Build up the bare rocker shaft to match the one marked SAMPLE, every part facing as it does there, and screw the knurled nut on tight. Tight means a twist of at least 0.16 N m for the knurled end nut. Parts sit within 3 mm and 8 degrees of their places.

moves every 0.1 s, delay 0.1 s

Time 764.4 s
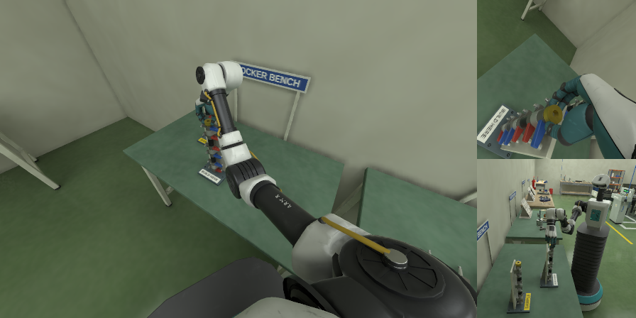C546 R471596396503600505419499558024t515527624i524566625m506566625r491540558l478542552e507594320 E474544

R500499498499549501500m500488496r499501499
R500499497499549501500
R499499497499548501500
R499499497499548501500r500502499
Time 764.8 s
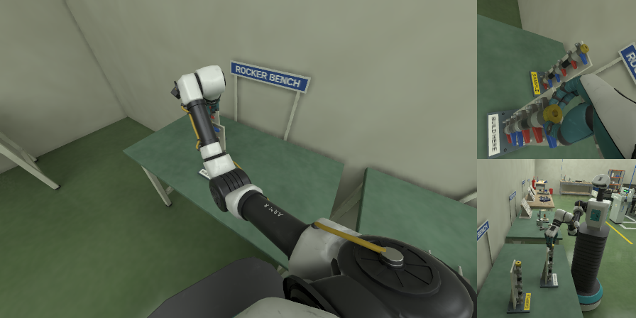C546 R471596396501600501484500599023t516528624i524567625m507566626r490541557l478542551e495595311 E474544

R499499497500549502500
R499499497500549502500
R499499497501549501500
R498499497501547501500
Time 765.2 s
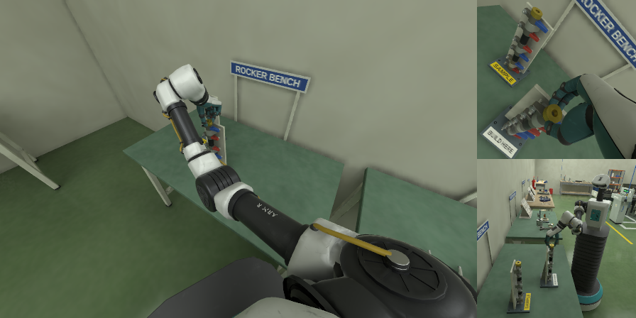C546 R471596395498600501551500586023t516527624i524566625m507565626r490543556l478542551e489586312 E474544

R498499497501541501500
R499499497500532501500
R499498497500522501500
R499498497500514500500
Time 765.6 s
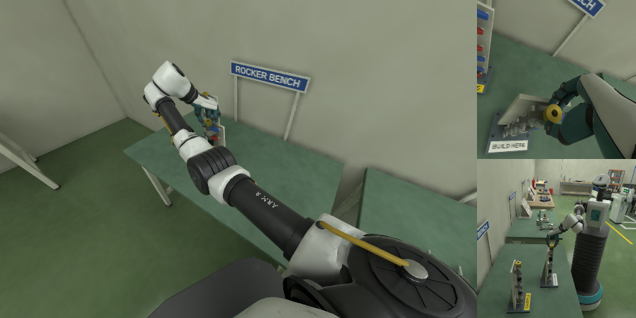C546 R471596395498600504588500547023t516527624i524566625m507565626r490543556l478542551e487572315 E474544

R499499497500506500500t500516495i498491497m499490496
Rt500518494i498490497m499489495
Rm499489496
hold
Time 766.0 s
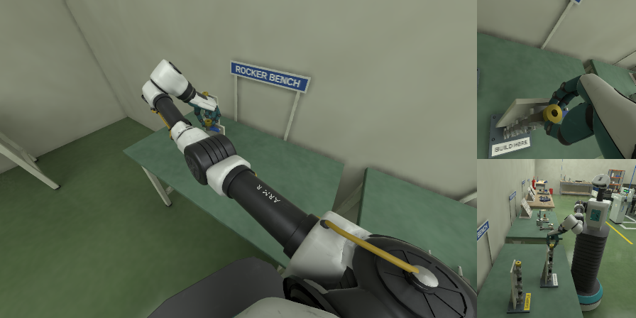C546 R471596395499600504592500540024t516527624i524567625m506566625r490543556l478542551e487569316 E474544

R499498497t500514496i499492498m500492497
Rt500505499i499497499m500497499
Rt500499500i500501500m500501500
Rt500497500i500503500m500503500
Rt500495500i500505500m500505500
Rt499493500i500506500m500507500r500498504l500498504
Rt499495500i499505500l500499503
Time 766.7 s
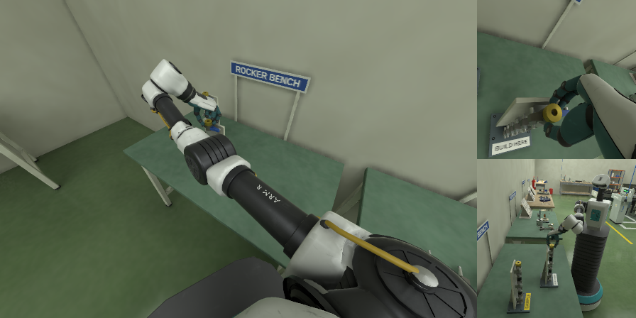C546 R471596395498600504592500540034t516522624i524572625m506571625r490543557l478541552e487569316 E474544

Ri500502500r500498507l501498506
Ri500499500r500500504l500500503
R500498499500495500500i500499500r500500504l500500503
R500498499500488500500m500499500r500500502l500500502
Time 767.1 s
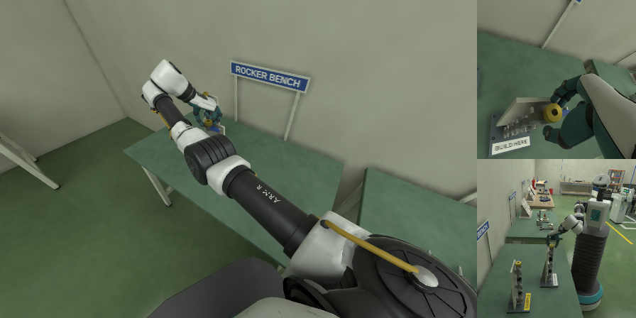C546 R471596395498600504591500541040t515520624i524574625m506574625r490541563l478540557e487569316 E474544

R500499498499479499500r500500502
R500499498499471499500r500500502
R500498498499462499500l500500501
R500498499499456498500r500499501
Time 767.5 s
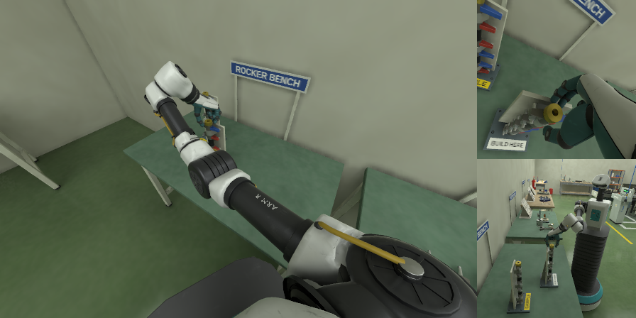C546 R471596395498600501567500574039t515519624i524574625m506573625r490541566l478540558e488584312 E474544

R501498499499453498500
R501499499499452498500l501499501
R500499499500452497500
R500498499501451497500
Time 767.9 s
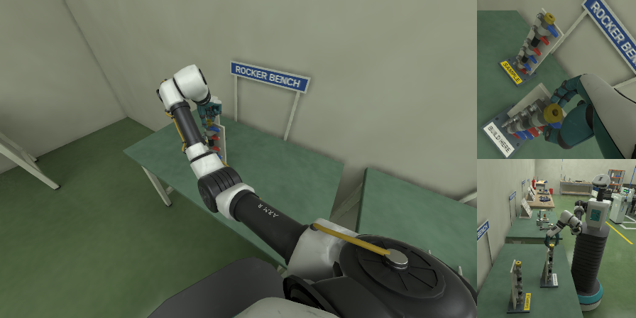C546 R471596396501600500505500600039t515519624i524574625m506573625r490540566l479539560e493594311 E474544

R499498498501451498500
R499498498501452498500
R500498499501451498500
R500498499501451498500
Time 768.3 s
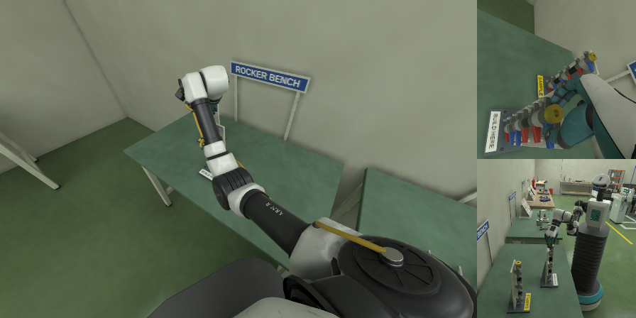C546 R471596396504600503439500579039t515519624i524574625m506573625r490540566l479539560e502596317 E474544

R500498499502452499500
R500498498502452499500
R500498498502452499500
R500498498501453500500
